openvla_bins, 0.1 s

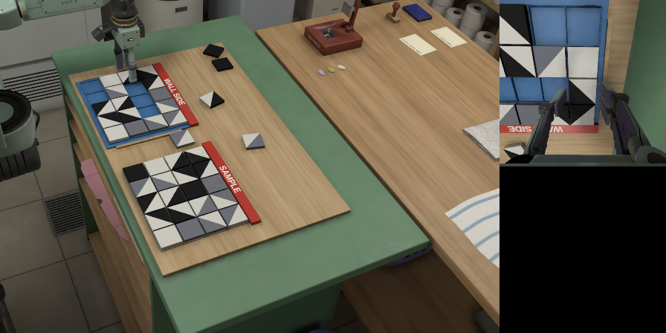R -327 -263 1692, -7 70 71, -45 -66 61, 56. Base. Camera 1081, 8 -71 -70

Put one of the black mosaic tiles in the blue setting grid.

135 123 125 129 124 124 120 128 128 128
